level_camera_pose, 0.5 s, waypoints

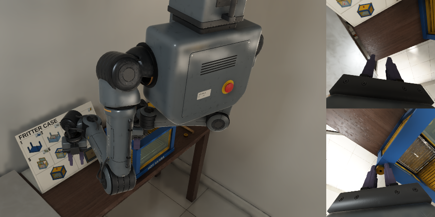R -52 975 1104, -1 100 0, -7 0 100, 23. L -294 946 947, 0 100 0, 97 0 24, 32. Base. Camera 1195, 4 57 82, 100 -7 0
R487744526499600500493500600023 L427737487500600500597500524032 B500500500

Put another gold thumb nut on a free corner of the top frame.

R487744526499600500493500600042 L427736487
